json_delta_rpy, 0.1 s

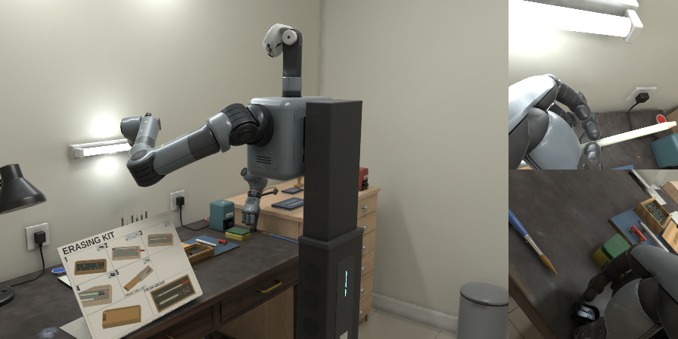R 510 -349 17, 1 0 -100, -33 94 0, 16, tips 17 24 124, 25 68 125, 6 44 75, -13 40 67. L 622 98 363, -20 -74 -64, -93 -6 35, 0, tips 17 -35 108, 24 -52 109, 6 -45 63, -14 -43 57. Base. Camera -901 1301 696, 64 -75 -19, -76 -65 0

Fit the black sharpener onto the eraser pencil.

{"right": {"grip": 0.10}}
